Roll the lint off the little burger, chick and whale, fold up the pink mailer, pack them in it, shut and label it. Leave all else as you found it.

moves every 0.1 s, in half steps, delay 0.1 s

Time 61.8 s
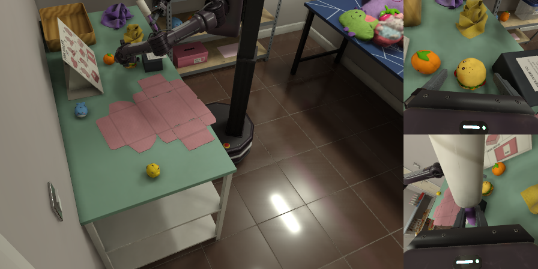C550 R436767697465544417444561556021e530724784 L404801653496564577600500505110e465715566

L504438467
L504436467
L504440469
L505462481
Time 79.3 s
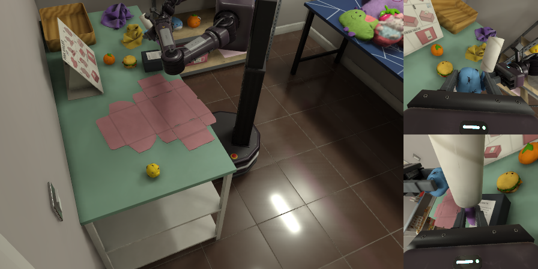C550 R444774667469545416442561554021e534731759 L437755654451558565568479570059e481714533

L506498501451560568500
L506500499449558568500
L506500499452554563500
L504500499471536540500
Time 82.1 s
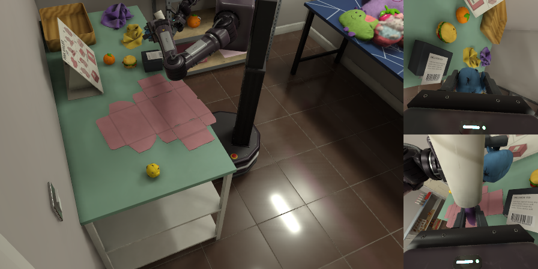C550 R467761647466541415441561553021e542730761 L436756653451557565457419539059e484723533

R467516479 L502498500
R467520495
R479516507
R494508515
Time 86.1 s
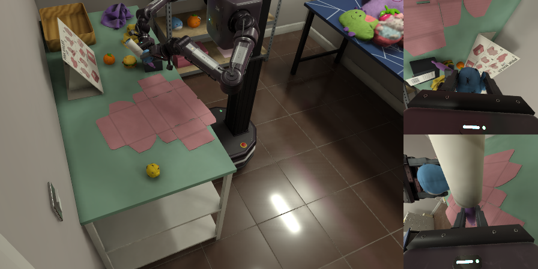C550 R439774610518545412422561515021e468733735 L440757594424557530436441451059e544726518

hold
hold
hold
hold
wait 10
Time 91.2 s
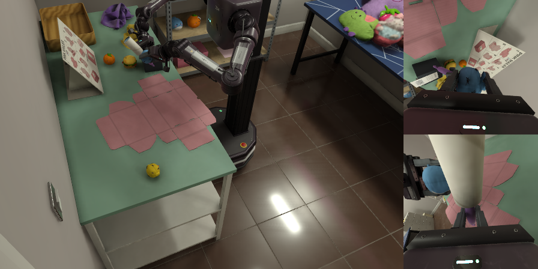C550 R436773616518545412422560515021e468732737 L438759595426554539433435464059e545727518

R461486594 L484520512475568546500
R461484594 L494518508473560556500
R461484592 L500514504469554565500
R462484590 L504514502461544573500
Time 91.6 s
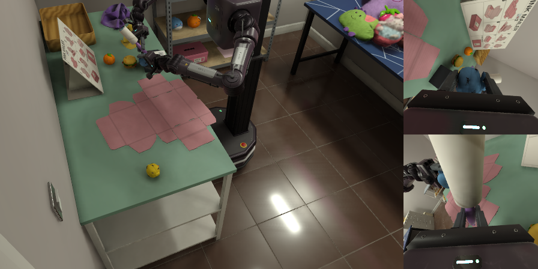C550 R427770637518545412422561515021e473723746 L435763598435539565456411510059e547729518

R462484590 L500514500458534575500e502504501
R464486591 L496516500453524577500e497506503
R465486585 L487516501450516579500e490512507
R479490552 L478524501445510574500
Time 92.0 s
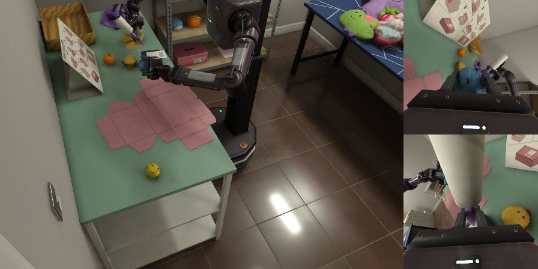C550 R418767657518544412422561515021e476716750 L433767598433524570515412545059e548730518

L466530503439504569500
L448542503432498560500
L432554505427494547500
L420562508428494521500
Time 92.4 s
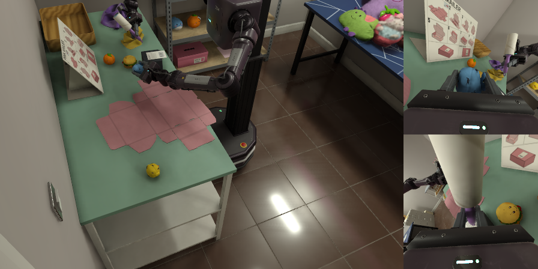C550 R416767661518545412422561515021e476716750 L424775599424521561549459577059e542734522

L416570511434494497500
L423576510441500476500
L440582506450504460500
L462570501468504468500
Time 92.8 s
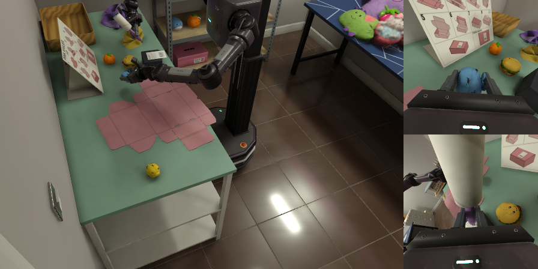C550 R416767661518545412422561515021e476716750 L406792602426551544549496587059e522732532

L483560499486502483500
L499554497494500493500
L503544499
L504532500
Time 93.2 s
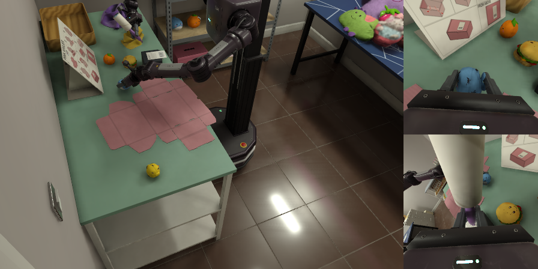C550 R416767661518545412422561515021e476715750 L401804602434564538550500587059e511731542

L502518501500500500540
L503508499500500500540
L503502499500500500540
L503498499500500500540
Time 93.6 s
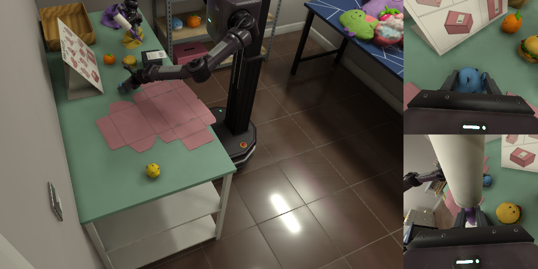C550 R416767661518545412422561515021e476715750 L401809602434565538550500587059e510734545

L504496500502500501540
L503496499502500501534
L503498499
hold
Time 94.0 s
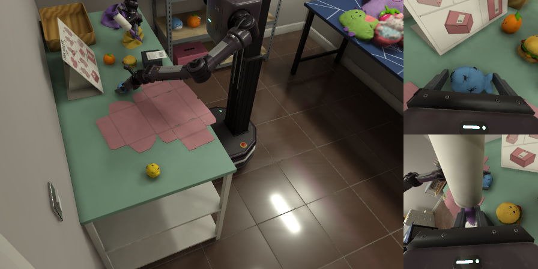C550 R416767661518545412422561515021e476715750 L401809602434564539550499587110e511734544

hold
hold
hold
L505498502
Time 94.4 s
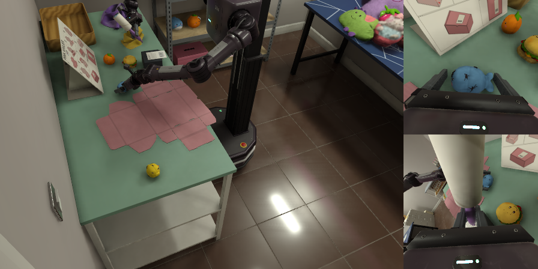C550 R416767661518545412422561515021e476715750 L401809602434564539550499587110e511734544

L507498505
L508498508
L508496506
L519480495
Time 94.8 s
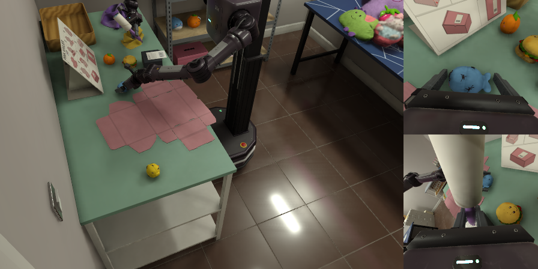C550 R416767661518545412422561515021e476715750 L402809603434564539550499587110e511734544

L531462483
L536452479
L538452479
L535446480
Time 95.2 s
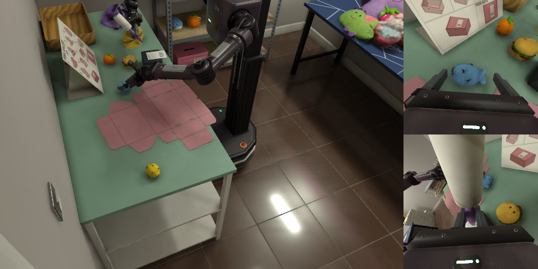C550 R416767661518545412422561515021e476715750 L409801600434564539550500587110e515731537

L532440481
L531436483e520462469
L531442485e521464472
L520462489
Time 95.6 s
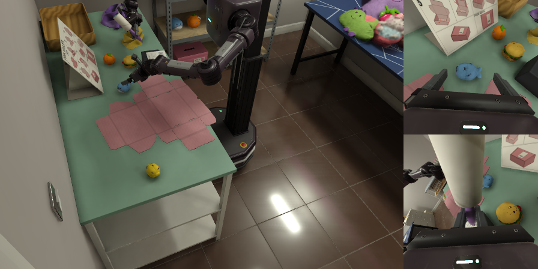C550 R416767661518545412422561515021e476715750 L415790597434564538550500587110e521724529

hold
L502498501500500500500
hold
R503500493502504495500 L507498494500502500500
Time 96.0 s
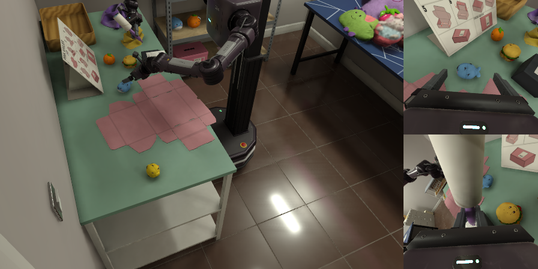C550 R416767661518545412422561515021e476715750 L417786596434564538550500587110e523721527

R496508455514524469500 L533492460500512500500
R490518413527544444500 L563488423500522500500
R489522390532556433500 L576488402500526500500
R486522389530562432500 L573488410500524500500
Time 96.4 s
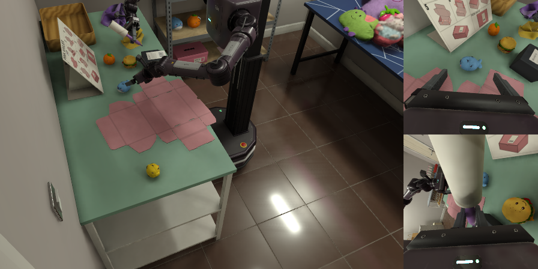C550 R414770649513552415448577538021e473719746 L425784585438565545559500581110e531719521

R485524395525566433500 L548492447500516500500
R484524399523570434500 L517496486
R484524399521572437500
R484524397519572438500 L499498502
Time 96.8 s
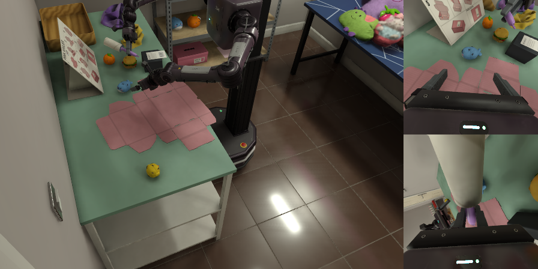C550 R411775628503562422508578562021e465730733 L433783575443565551566500575110e542715516

R486522398515576441500
R487522396514578443500
R487522396511580446500
R486522398509582449500
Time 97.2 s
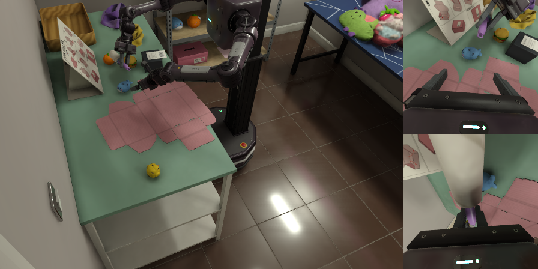C550 R407781602491573433578547542021e457738712 L433783575443565551566500575110e542715516

R483522399507584450500
R484526403503586453500
R488550427500588456500
R493572457499584462500
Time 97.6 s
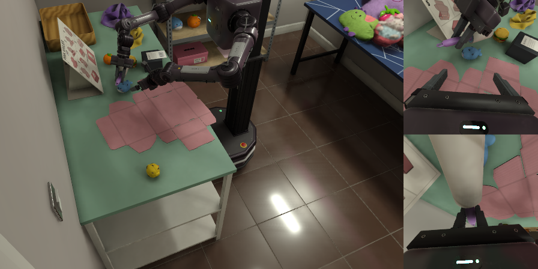C550 R403787580481581445598513484021e455741685 L433783575443565551566500575110e542715516

R489568486499552478500
R485550504499518493500
R492530508
R508516501
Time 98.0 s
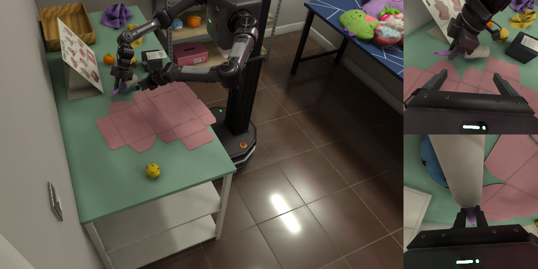C550 R401801576476584452589499454021e458744675 L433783575443565551566500575110e542715516

R515510496
R516506494
R521488492
R527472492503496503500
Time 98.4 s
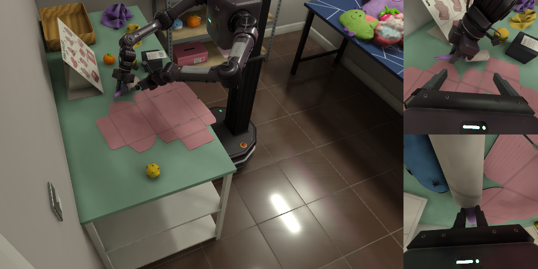C550 R404803575476584451589499454021e459746675 L433783575443565551566500575110e542715516

R523466503514472522500
R513470515529446543500
R506490520536434551500
R506516520536436547500e480468506
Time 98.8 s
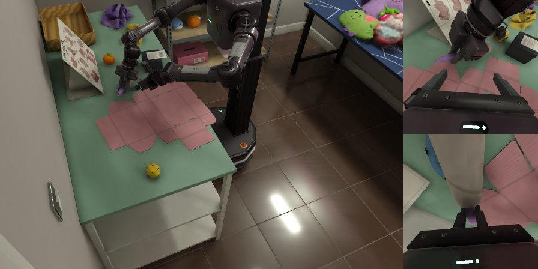C550 R407797575470585456595524482021e458744676 L433783575443565551566500575110e542715516

R502532516523460528500
R493536510
R485526504502500501500
R480508500
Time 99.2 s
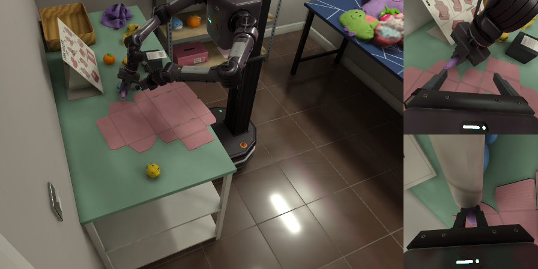C550 R407804578466585461591541510021e455740678 L433783575443565551566500575110e542715516

R477498497
R479496497
R484480497
R484460502496506500500
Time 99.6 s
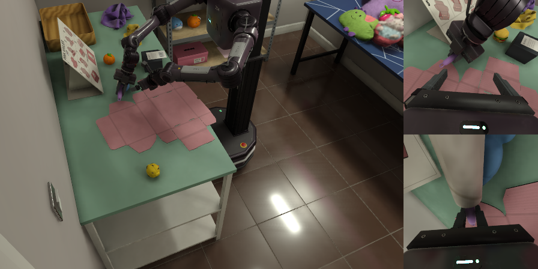C550 R402804577465585461591541509021e455739675 L433783575443565551566500575110e542715516

R466448522482538505500
R443452549469572510500
R432470564457584514500
R437492559454578515500
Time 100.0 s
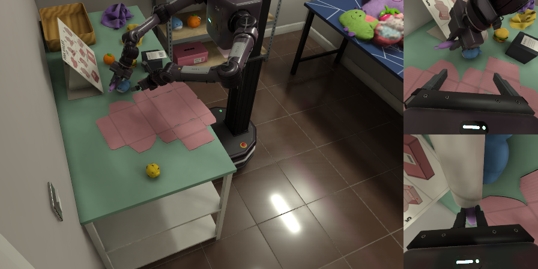C550 R392794583447577464585544470021e455740681 L433783575443565551566500575110e542715516

R469516530470548509500
R498530499489516504500
R502526490
R495516498e495492487
